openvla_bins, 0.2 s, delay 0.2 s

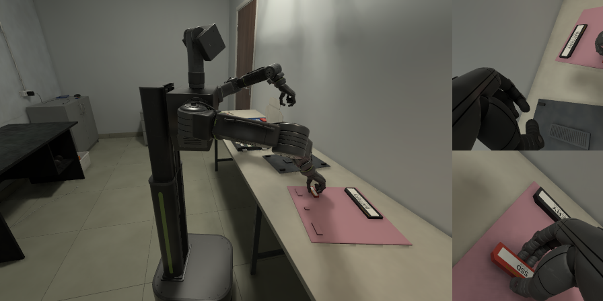R 403 184 944, -1 91 40, 100 2 -1, 20, tips 13 23 105, 20 56 106, 5 56 106, -9 34 55, -18 33 50. L 325 -235 1102, -1 91 41, -89 -20 42, 5, tips 15 -27 91, 15 -52 92, 5 -36 62, -8 -33 55, -17 -33 50. Base. Camera 572, 1 -91 -41

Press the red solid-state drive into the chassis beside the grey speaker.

128 128 128 128 128 128 8 129 139 125 127 123 126 128 124 126 128 128 126 127 128 126 128 128 128 128 128 128 15 128 128 128 128 128 128 128 128 128 128 128 128 128 128 128 128 128 128
